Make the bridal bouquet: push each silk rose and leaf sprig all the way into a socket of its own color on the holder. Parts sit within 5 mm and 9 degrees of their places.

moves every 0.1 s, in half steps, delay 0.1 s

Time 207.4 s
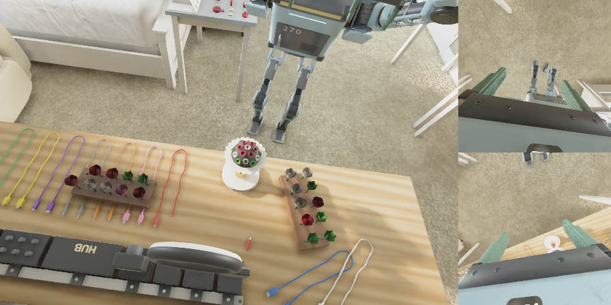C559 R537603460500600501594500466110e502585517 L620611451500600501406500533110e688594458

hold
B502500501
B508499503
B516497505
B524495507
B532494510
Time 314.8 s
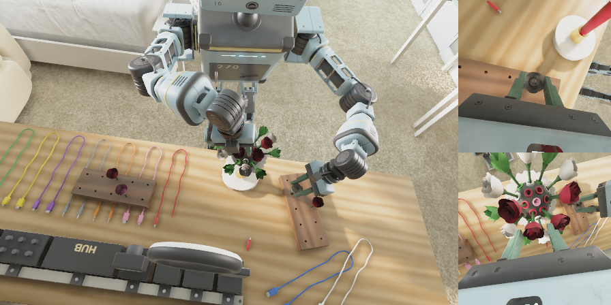C559 R513657345525597506596476485049e444626391 L567698333446584496484494598036e625656407

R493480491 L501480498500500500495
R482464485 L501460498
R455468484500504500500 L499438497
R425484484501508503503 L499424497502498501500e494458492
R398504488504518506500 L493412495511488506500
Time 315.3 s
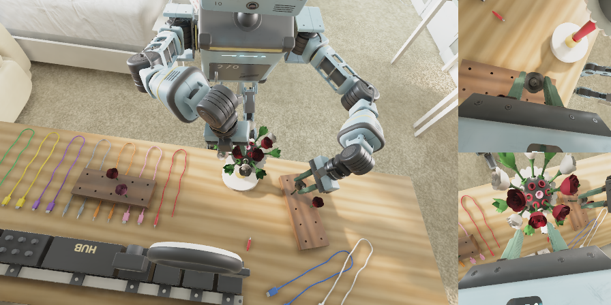C559 R506651342525597506596476483049e444624392 L567687332446584496483494598036e625653406

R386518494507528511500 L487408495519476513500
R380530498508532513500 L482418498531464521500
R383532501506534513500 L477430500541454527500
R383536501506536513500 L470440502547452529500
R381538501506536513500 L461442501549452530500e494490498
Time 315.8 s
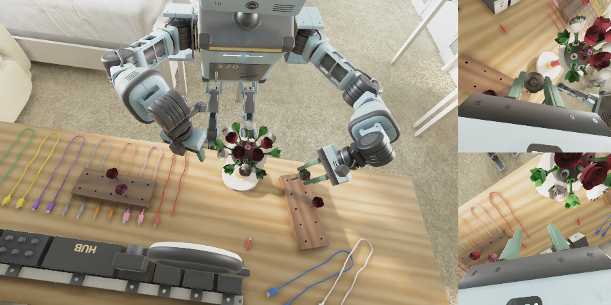C559 R474657341517598506589487456052e424626397 L563666332433575499459464584037e622644404

R383540501506536513500 L452450504551456529500e494492498
R385540502504536512500e439514536 L446460509551460529500
R385542502504536512500e446510534 L442476514546468525500
R387542503502536511500 L443488518536478519500
R386546505502536513500 L451504519520488509500
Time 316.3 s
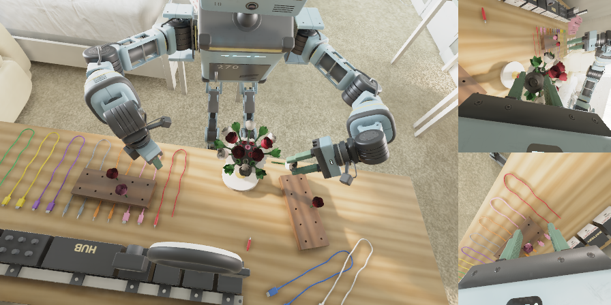C559 R443669342508600506570499428052e407630405 L549655334417556502449424540036e620644403

R386546505502536513500 L466512518
R393548503500534511500 L483512511
R401546504500530511500
R416546504499520508500 L500500500
R431542503498512506500
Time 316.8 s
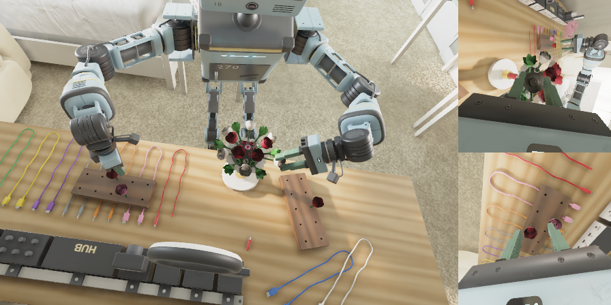C559 R414681343499600506544506411052e396636413 L543657337416554502450420534036e621647404

R451538502
R468534501
R485522501
hold
hold
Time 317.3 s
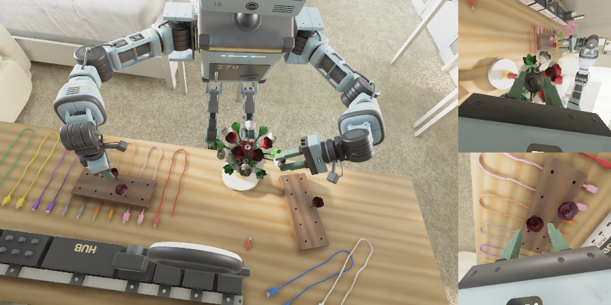C559 R404690344498600505541506409052e392640417 L542657337416554502450420534036e621647404

hold
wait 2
L498504499501498503500
L494508500501498504500
L493508502
L492508504
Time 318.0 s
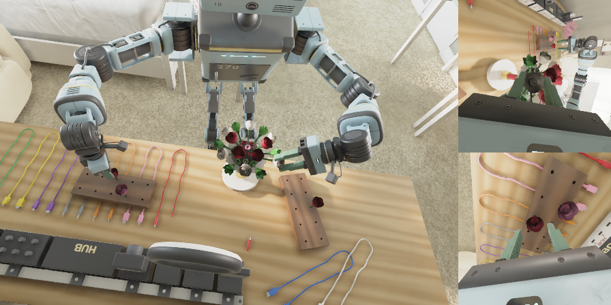C559 R404690344497600505541506409052e392640417 L542658337415553502451419533036e621648404

L494508504502500501500
L494508506
L494506506
L494506506
L494508506
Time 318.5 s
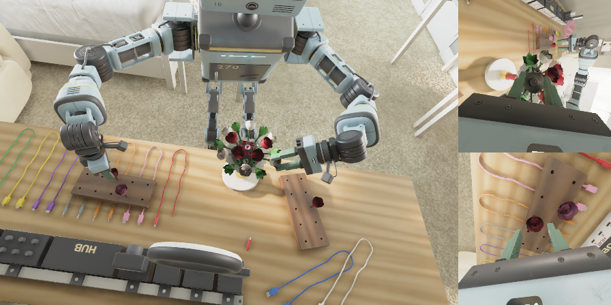C559 R404690344497600505541506409052e392640417 L540659339415552502451419533036e622649404

L494508504
L492508504
L492508506501500503500
L494508506
L494506504
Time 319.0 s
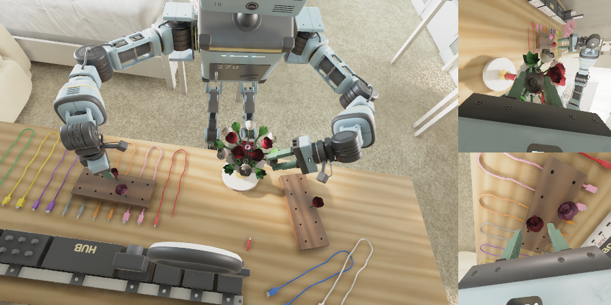C559 R404690344497600505541506409052e392640417 L538662340414552503452418532036e622651404

L494506506
L492508506
L494508506
L492508506
L500500500
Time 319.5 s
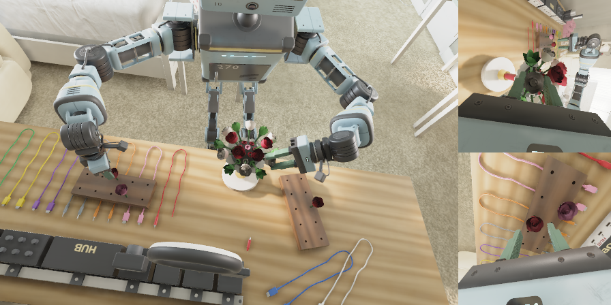C559 R404690344497600505541506409052e392640417 L537663341414551502452418532036e623652405

hold
hold
hold
hold
hold
R500518500502500501500
